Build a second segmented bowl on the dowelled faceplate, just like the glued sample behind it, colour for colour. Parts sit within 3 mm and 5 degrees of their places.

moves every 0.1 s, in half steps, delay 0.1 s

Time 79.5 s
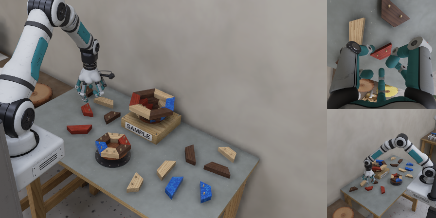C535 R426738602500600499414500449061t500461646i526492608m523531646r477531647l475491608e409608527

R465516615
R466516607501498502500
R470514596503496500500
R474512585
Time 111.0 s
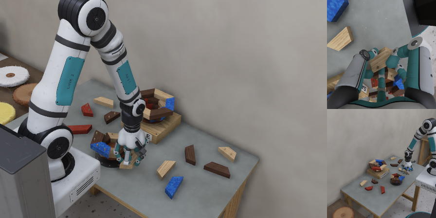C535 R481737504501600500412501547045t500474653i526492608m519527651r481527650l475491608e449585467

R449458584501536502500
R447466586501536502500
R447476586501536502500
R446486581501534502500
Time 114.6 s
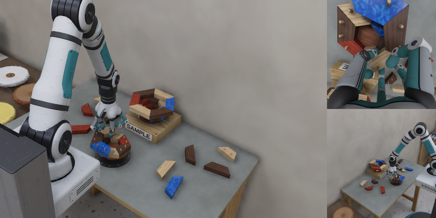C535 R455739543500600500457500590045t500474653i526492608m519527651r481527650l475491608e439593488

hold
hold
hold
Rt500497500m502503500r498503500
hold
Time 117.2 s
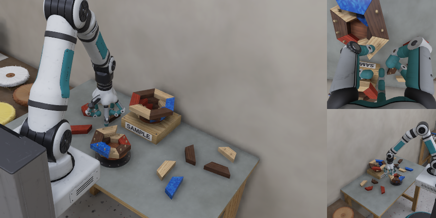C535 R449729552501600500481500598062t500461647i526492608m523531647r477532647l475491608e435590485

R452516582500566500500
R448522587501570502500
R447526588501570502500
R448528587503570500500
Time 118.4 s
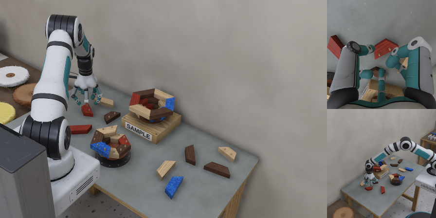C535 R422744600501600500589499546062t500461647i526492608m523531647r477532647l475491608e424623517

R500496497503500500500
hold
R500498497
R500500497500500500500
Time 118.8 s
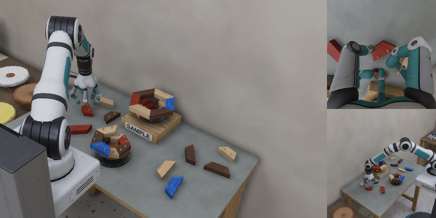C535 R421745602500600500591500541062t500461647i526492608m523531647r477532647l475491608e424623518

R500512497
R500526497
R500538497
R500542497
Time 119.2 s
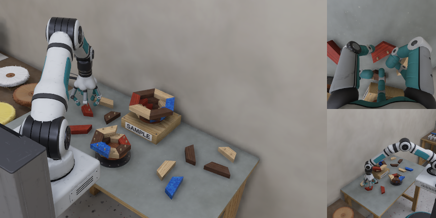C535 R421748602500600500591500541062t500461647i526492608m523531647r477532647l475491608e424625519

R500540497
R502532499
R500518497
hold
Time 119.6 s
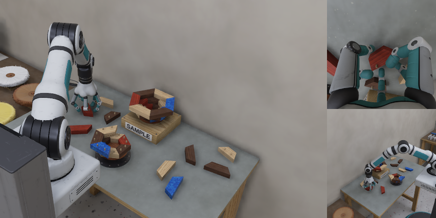C535 R421756602500600500591500541062t500461647i526492608m523531647r477532647l475491608e423630521

R500498497
hold
Rt500503501m498498501r501498501
hold
Rt500503501
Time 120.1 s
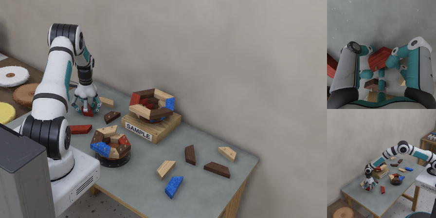C535 R421757602500600500591500541060t500463647i526492608m522531648r478531647l475491608e423631521

Rt500503501m499498501r501498501
Rt500504501m499498501r501498501
hold
Rt500504501m498498501r501498501
Rt500504501r501498501
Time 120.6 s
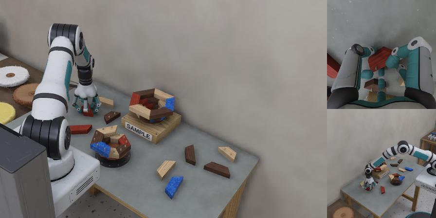C535 R421757602500600500591500541054t500467648i526492608m521529649r479529649l475491608e423631521

Rm498498500r502498500
Rt500504501m499498500r502498500
Rt500504500m499498500
Rt500504500m499498500r501498500
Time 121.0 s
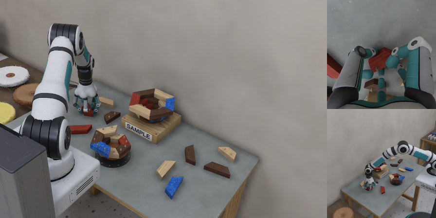C535 R421757602500600500591500541047t500471650i526492608m519527649r480527649l475491608e423631521

Rt500504500r501498500
R500496497t500504500m499498500
R500490497t500504500r501498500
R500482497t500504500
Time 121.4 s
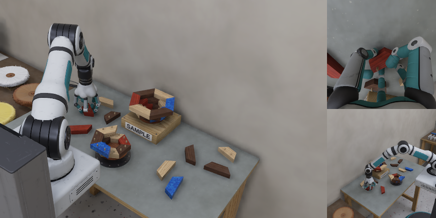C535 R421757602500600500591500541045t500473651i526492608m519527650r481527650l475491608e423631521

R500468497t500504500
R504458495
R515452483500498500500
R530452467500492500500
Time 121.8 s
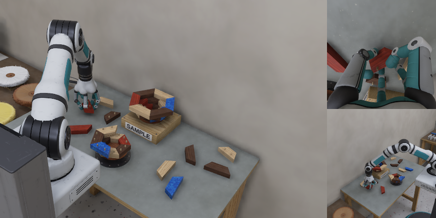C535 R421752602500600500591500541045t500474652i526492608m519527650r481527650l475491608e424627520

R545450450500486500500
R555450440500484500500
R564452429500482500500
R571454421497478500500
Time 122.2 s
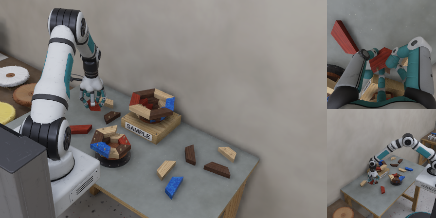C535 R431741591500600501586499550045t500474652i526492608m519527650r481527650l475491608e428615512

R577456416497476500500
R579458412500476500500
R581464408500476500500
R579468409499476498500
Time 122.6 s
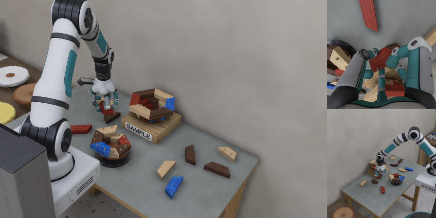C535 R447732573500600501576499565045t500474652i526492608m519527650r481527650l475491608e435601500

R576476415497476500500
R572482420499478498500
R564492426499480498500
R553498432499482498500
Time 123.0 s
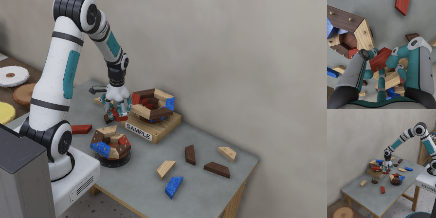C535 R461728557500600501566499575045t500474652i526492608m519527650r481527650l475491608e440593488

R542510446499484498500
R530518457499488498500
R515526473
R503530485
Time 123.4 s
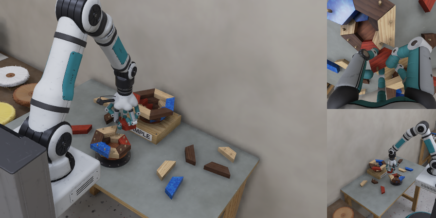C535 R471730545501600500556499583045t500474652i526492608m519527650r481527650l475491608e444591483

R497528492
R498518494
R499508496
hold
